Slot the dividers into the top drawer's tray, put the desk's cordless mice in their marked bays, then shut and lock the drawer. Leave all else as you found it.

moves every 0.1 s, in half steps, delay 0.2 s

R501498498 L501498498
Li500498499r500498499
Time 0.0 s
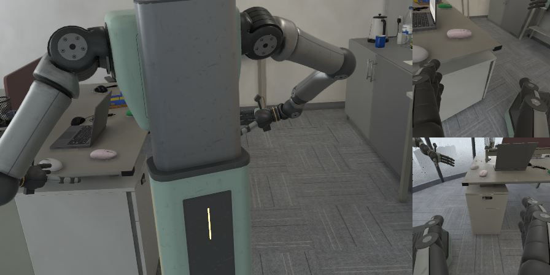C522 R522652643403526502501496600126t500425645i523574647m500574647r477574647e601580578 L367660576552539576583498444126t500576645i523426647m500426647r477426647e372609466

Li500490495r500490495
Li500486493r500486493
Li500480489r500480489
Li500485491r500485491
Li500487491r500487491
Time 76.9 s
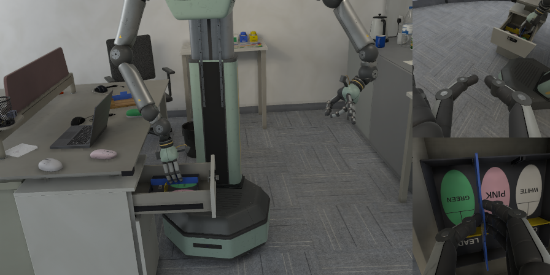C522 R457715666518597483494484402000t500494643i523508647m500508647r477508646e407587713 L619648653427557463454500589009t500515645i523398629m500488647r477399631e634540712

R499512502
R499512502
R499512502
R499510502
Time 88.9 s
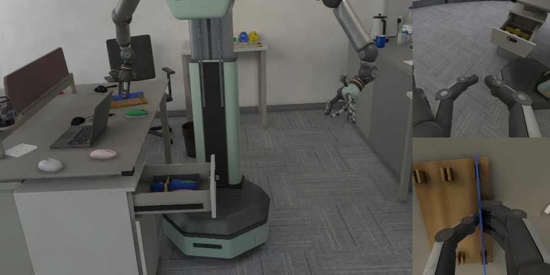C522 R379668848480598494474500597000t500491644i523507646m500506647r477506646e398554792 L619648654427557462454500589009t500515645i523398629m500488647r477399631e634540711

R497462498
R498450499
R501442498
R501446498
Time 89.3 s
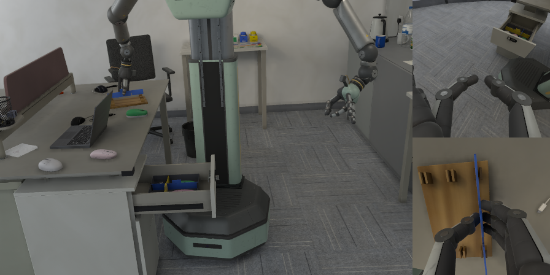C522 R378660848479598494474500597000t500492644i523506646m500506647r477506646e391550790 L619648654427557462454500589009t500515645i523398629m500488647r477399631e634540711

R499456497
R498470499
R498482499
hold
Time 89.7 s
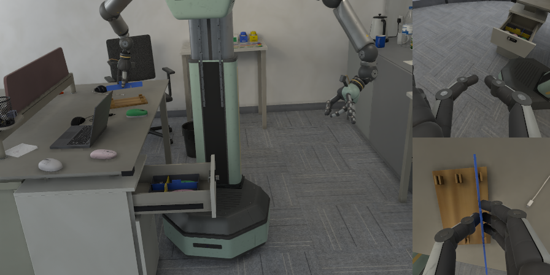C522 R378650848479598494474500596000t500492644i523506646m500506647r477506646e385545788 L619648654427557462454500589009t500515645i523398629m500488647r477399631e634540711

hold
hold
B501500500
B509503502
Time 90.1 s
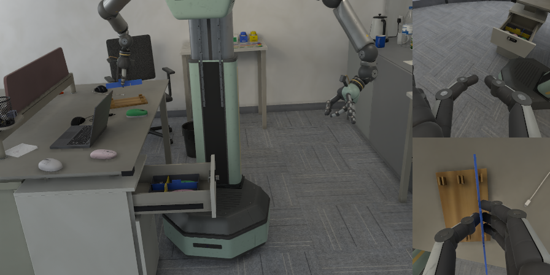C522 R378650847480598494474500596000t500492644i523506646m500506647r477506646e385545788 L619648654427557462454500589009t500515645i523398629m500488647r477399631e634540711

B522509505
B536515508
B546519510
B549520511
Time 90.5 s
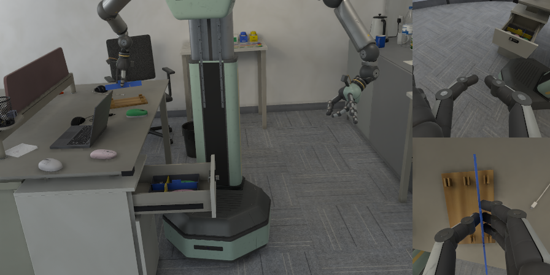C522 R378651838480598493472501596000t500492644i523506646m500506647r477506646e385544777 L621647647428557461453501588009t500515645i523398629m500488647r477399631e636540704

B545519510
B534514507
B519508504
hold
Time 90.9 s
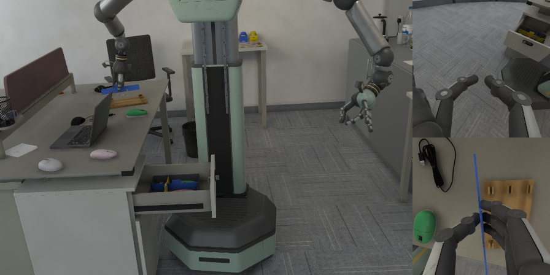C522 R379649811480598494470500595000t500492644i523506646m500506647r477506646e388545753 L628648628428557460451499587009t500515645i523398629m500488647r477399631e640540687

R497506510
hold
hold
hold
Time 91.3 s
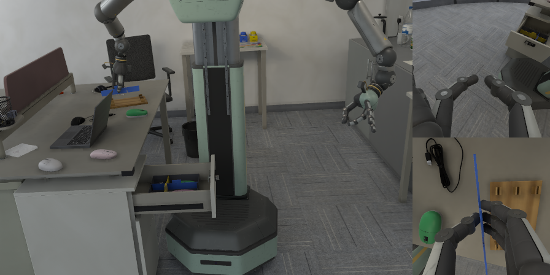C522 R379650812480598493469501595000t500492644i523506646m500506647r477506646e388545752 L628647629429557459450500587009t500515645i523398629m500488647r477399631e640540687

hold
hold
hold
hold
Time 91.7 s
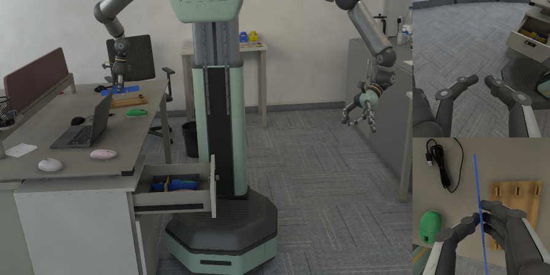C522 R379649811480598493469500595000t500492644i523506646m500506647r477506646e388545752 L628648628429557459450500587009t500515645i523398629m500488647r477399631e640540686

hold
R502498492500504500500
R506498481500510500500
R511498465500516500500
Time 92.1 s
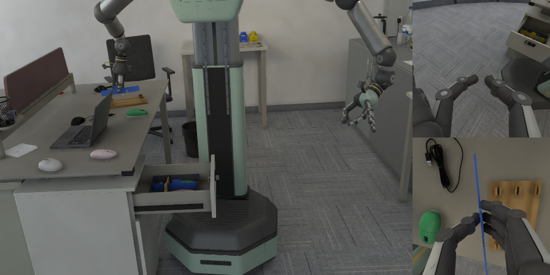C522 R379650811480598493470500596000t500492644i523506646m500506647r477506646e387544751 L628648628429557459450500587009t500515645i523398629m500488647r477399631e640540687

R514498450501524498500
R519498437503532499500
R523498430503536499500
R524498429501536498500
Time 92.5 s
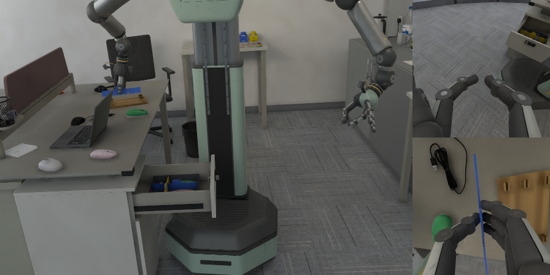C522 R382649801479598498488499599000t500492644i523506646m500506647r477506646e378541742 L628648628429557459450500587009t500515645i523398629m500488647r477399631e640540687

R524498429501536498500
R524498429501538498500
R526496428501538498500
R524496429500536500500
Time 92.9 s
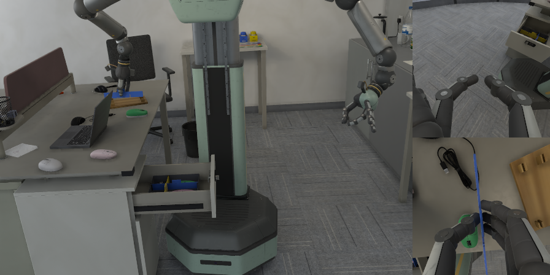C522 R388649786480598505516498599000t500492644i523506646m500506647r477506646e369535732 L628648628429557459450500587009t500515645i523398629m500488647r477399631e640540687

R524498429500536500500
R525498431501538498500
R523498430501538498500
R523498430501536498500
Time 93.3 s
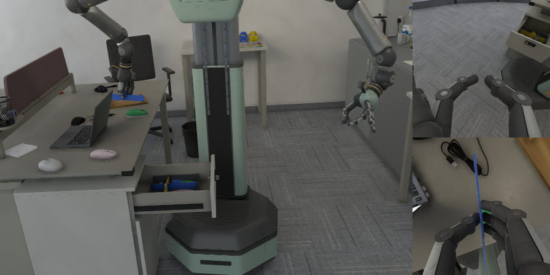C522 R394648770482598511543498590000t500492644i523506646m500506647r477506646e364528725 L628648628429557459450500587009t500515645i523398629m500488647r477399631e640540687

R523498430501536498500
R523498430501538498500
R523498430501538498500
R525498431501536498500
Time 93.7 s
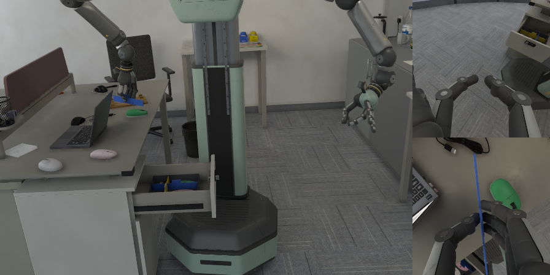C522 R399648755486598517567497574000t500492644i523506646m500506647r477506646e361521719 L628648628429557459450500587009t500515645i523398629m500488647r477399631e640540687

R526498432501536498500
R526498432501538498500
R529498431501538498500
R530500434501538498500
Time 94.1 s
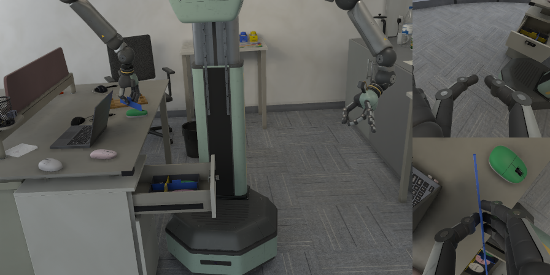C522 R406647738493598521587496550000t500492644i523506646m500506647r477506646e360517715 L628648628429557459450500587009t500515645i523398629m500488647r477399631e640540687

R528502433501538498500
R529506436501538498500
R531510435501538498500
R533512436499538497500
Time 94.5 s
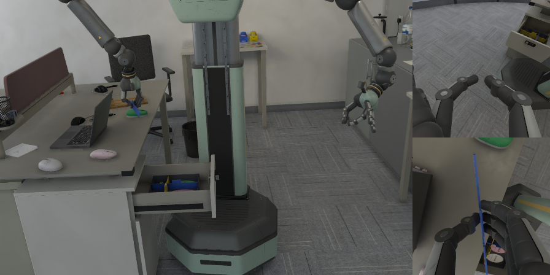C522 R412648725499598522596495527000t500492644i523506646m500506647r477506646e359518713 L628648628429557459450500587009t500515645i523398629m500488647r477399631e640540687

R531514437499538497500
R533514436501538498500
R533514436501536498500
R533514436501538498500
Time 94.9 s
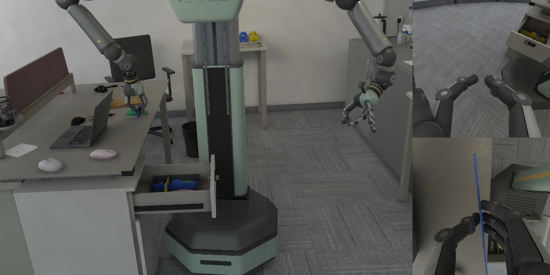C522 R420651709507598521600494495000t500492644i523506646m500506647r477506646e360526711 L628648628429557459450500587009t500515645i523398629m500488647r477399631e640540687

R531514435501538498500
R533514436501538498500e509542475
R537514438499538497500
R538514436498536499500
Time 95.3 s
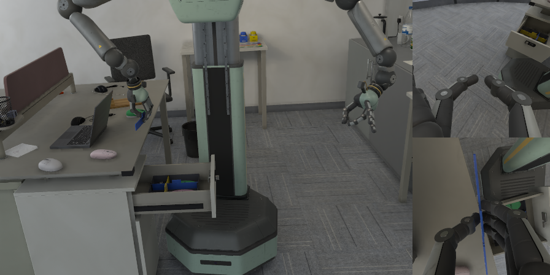C522 R427654697513597519595493470000t500492644i523506646m500506647r477506646e362536707 L628648628429557459450500587009t500515645i523398629m500488647r477399631e640540687

R541514438500536500500
R544514437500538500500
R544514437498538499500
R545514440498538499500
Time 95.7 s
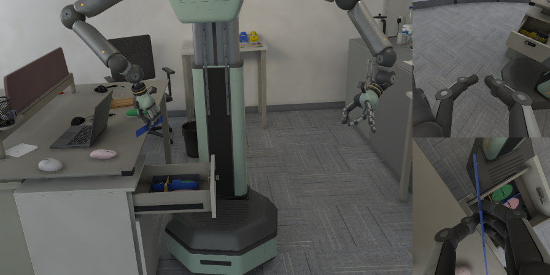C522 R436657682518597514583493445000t500492644i523506646m500506647r477506646e366546702 L628648628429557459450500587009t500515645i523398629m500488647r477399631e640540687

R545516440498538499500
R544520442498538499500
R539524446498536499500
R533528450498536499500
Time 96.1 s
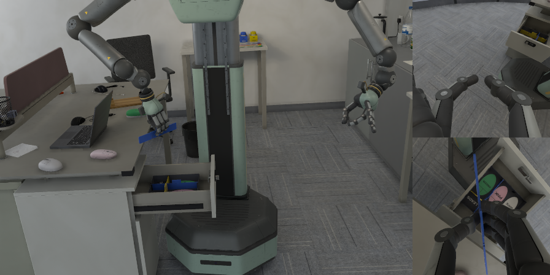C522 R446661669521597507564492424000t500492644i523506646m500506647r477506646e372556698 L628648628429557459450500587009t500515645i523398629m500488647r477399631e640540687

R528534454498538499500
R522540457498538499500
R518546460498538499500
R512550461497538498500
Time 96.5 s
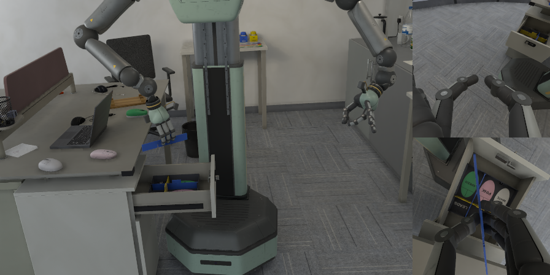C522 R453669658523597501540491409000t500492644i523506646m500506647r477506646e378565696 L628648628429557459450500587009t500515645i523398629m500488647r477399631e640540687

R509554464497536498500
R505558466498536499500e532530495
R504560468498536499500
R503562474497530501500
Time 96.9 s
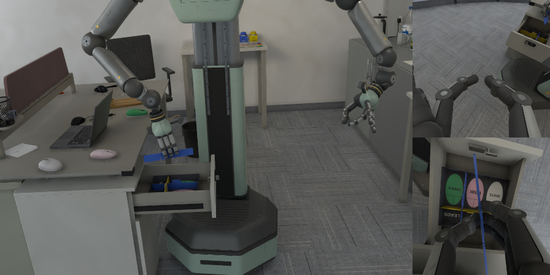C522 R456683649523597492510490401000t500492644i523506646m500506647r477506646e385572695 L628648628429557459450500587009t500515645i523398629m500488647r477399631e640540687

R502566480497522501500
R501570489498514499500
R499572493498508499500
R499568497500504500500
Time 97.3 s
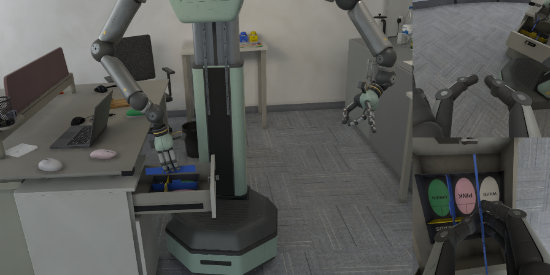C522 R456698645521597488495489401000t500492644i523506646m500506647r477506646e394579694 L628648628429557459450500587009t500515645i523398629m500488647r477399631e640540687

R500556500
R499540502
R499524502
R497510501
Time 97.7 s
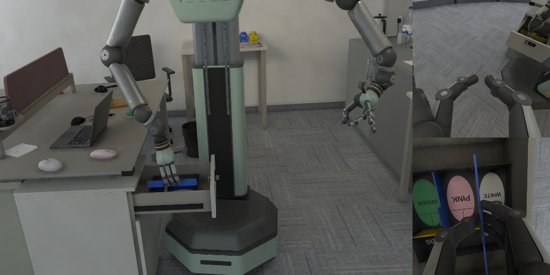C522 R456709644521597488494489401000t500492644i523506646m500506647r477506646e403584692 L628648628429557459450500587009t500515645i523398629m500488647r477399631e640540687

R499502502
hold
hold
hold
hold
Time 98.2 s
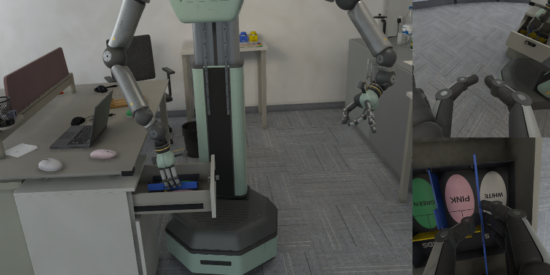C522 R456710644521597488494489401000t500492644i523506646m500506647r477506646e404585692 L628648628429557459450500587009t500515645i523398629m500488647r477399631e640540687

R499500502
R498500503
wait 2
Rm500485492
hold
R500500500501500503500
R500502500500500504500
R497506501502500505500
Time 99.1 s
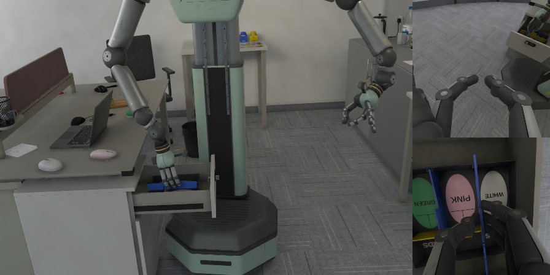C522 R456710645520597488494489401000t500492644i523506646m500506647r477506646e404585692 L628648628429557459450500587009t500515645i523398629m500488647r477399631e640540687

R496508503503500506500
R498510499502500505500e508504486
R500510500e509502489
R499510502e508502493
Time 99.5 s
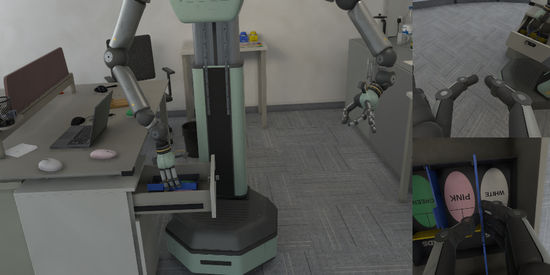C522 R456712645516598490494490401000t500492644i523506646m500506647r477506646e406586690 L628648628429557459450500587009t500515645i523398629m500488647r477399631e640540687

R499510502
R502508501
R504506500
R503506502499500497500
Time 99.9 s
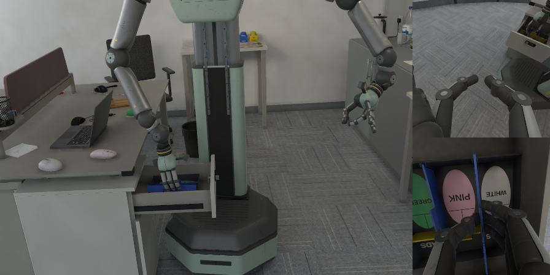C522 R456714645516598490494490401000t500492644i523506646m500506647r477506646e407586689 L628648628429557459450500587009t500515645i523398629m500488647r477399631e640540687

R499506502501500494500
R497508501501500494500
R497510501498500495500
R499510502
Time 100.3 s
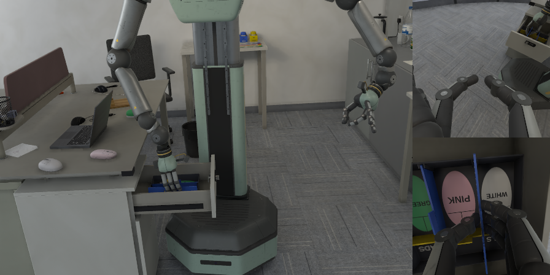C522 R456716644519598490494491401000t500492644i523506646m500506647r477507646e408586688 L628648628429557459450500587009t500515645i523398629m500488647r477399631e640540687

R499512502
R499512502
R499512502
R499512502
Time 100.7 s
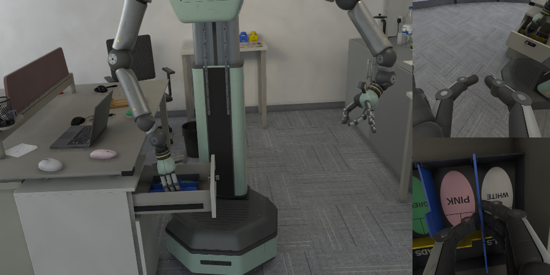C522 R456718645521597489494490401000t500492644i523506646m500506647r477507646e410587688 L628648628429557459450500587009t500515645i523398629m500488647r477399631e640540687

R499512502
R499512502
R499510502501500498500
R499510502
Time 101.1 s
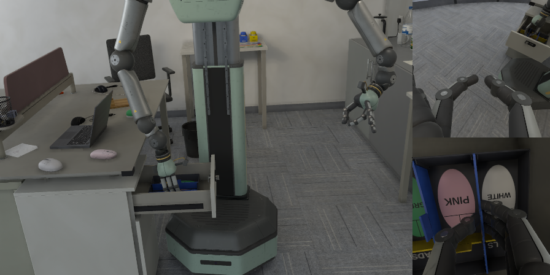C522 R456720644521597489494490401000t500492644i523506646m500506647r477507646e413588686 L628648628429557459450500587009t500515645i523398629m500488647r477399631e640540687

R499508502
R499506502
R499508502
Rt500521488i500488494m500485493r500489495
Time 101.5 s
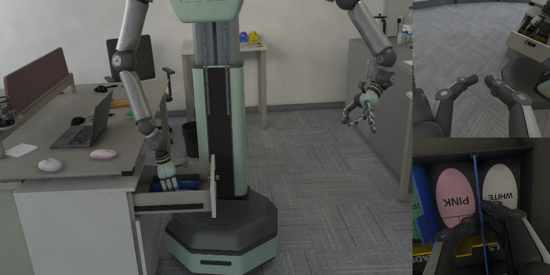C522 R456722644521597490494491401000t500492644i523506646m500506646r477507646e414588686 L628648628429557459450500587009t500515645i523398629m500488647r477399631e640540687

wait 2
R499504502t500511495i500494498m500492497r500494498
R499502502t500501500i500500501m500499500r500500501
Rt500499500i500501500m500501500r500501500
R499502502
Rt500500499i500501499m500501499r500501499
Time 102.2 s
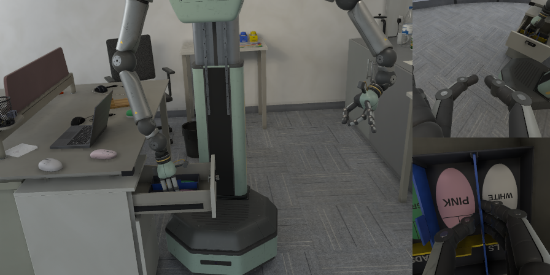C522 R456722644521597490494491401000t500490644i523507647m500507647r477508647e414588686 L628648628429557459450500587009t500515645i523398629m500488647r477399631e640540687

R499500502t500499500
R499490502t500495500i500505500m500505500r500505500
R497478501t500490500i500510500m500510500r500509500
R497460501t500491500i500508500
R499442502t500495500m500505500
